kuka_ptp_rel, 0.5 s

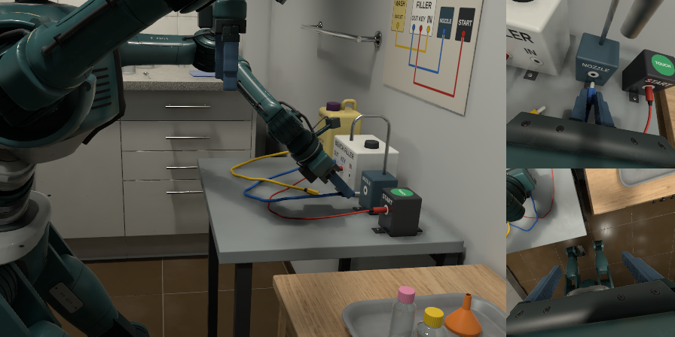R joints 126 36 -90 113 -55 97 -101, 336 -107 328, 0 0 -100, 0 -100 0, 110. L joints 91 20 -117 84 42 -53 92, 637 87 50, 71 0 -70, 1 -100 0, 15. Torso joints 378. Base. Camera 229 -967 452, 17 94 -31, 98 -17 4

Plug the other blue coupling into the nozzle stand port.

L: PTP_REL {A1 0.16, A2 -0.36, A3 0.48, A4 -2.53, A5 1.76, A6 1.64, A7 -2.85}
L: GRIP(0.0)
